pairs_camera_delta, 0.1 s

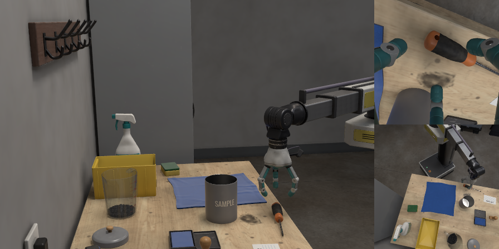R 301 219 1559, 3 97 22, -8 22 -97, 78, tips 0 -47 146, 41 24 147, -41 24 147. Camera 648, -2 -98 -22

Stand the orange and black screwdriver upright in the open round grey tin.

position x=+0 y=+1 z=+0 rotation rx=+0.0 ry=+0.1 rz=+0.0 grip=+1 thumb thumb_x=+0 thumb_y=+0 thumb_z=+0 index index_x=+0 index_y=+0 index_z=+0 middle middle_x=+0 middle_y=+0 middle_z=+0
